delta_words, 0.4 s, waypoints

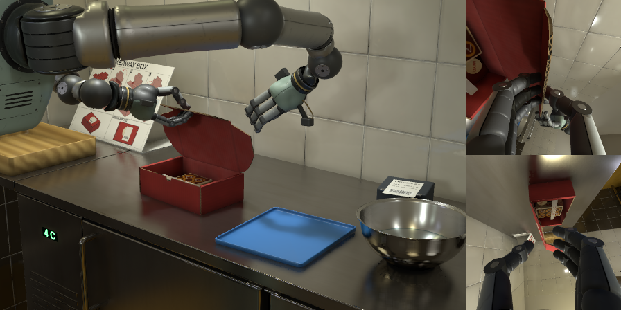R 72 389 1665, -57 67 48, -68 -5 -73, 33, tips 0 -26 145, 23 24 147, 0 25 147, -23 24 147. L -123 391 1774, 90 24 35, 19 -96 19, 0, tips 0 6 141, 23 -10 145, 0 -10 145, -23 -9 145. Base. Camera 632, 0 28 96, 100 0 0

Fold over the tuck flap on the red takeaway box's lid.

R right 0 tipaway 0 open 1t500500500i500500500m500500499r500500500 L right 11 up 7 away 15 tipaway 0t500486493i500508497m500506497r500506497 B500500500
